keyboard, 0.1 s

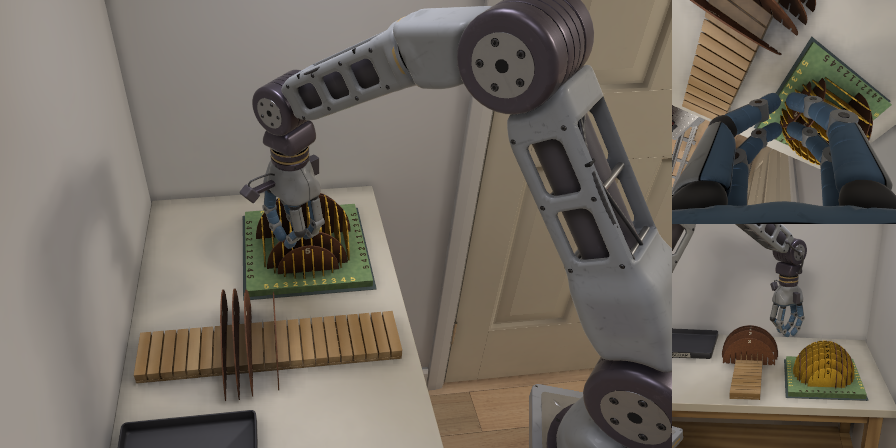R -70 702 824, 0 100 2, -65 -2 76, 5, tips 18 -10 147, 18 10 146, -18 11 147, -18 -10 146. Base. Camera 854, 0 64 77, 100 0 0

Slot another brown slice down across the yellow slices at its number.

> a2 s10 q4 x1
